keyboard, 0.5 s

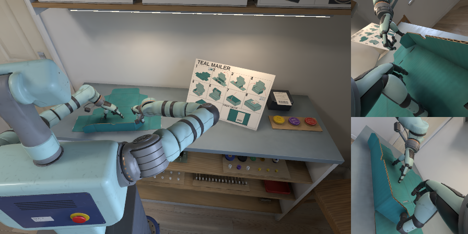R -216 771 765, -11 99 13, -65 -17 74, 32, tips 13 9 91, 13 70 91, 5 37 62. L -365 810 810, 0 100 0, -100 0 -4, 63, tips 13 12 103, 13 -90 103, 5 -37 63. Base. Camera 820, -1 71 71, 100 1 0

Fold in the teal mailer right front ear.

R> a30 r2 w8 q14 x1 L> x15 thumb 0 -1 0 index 0 1 1
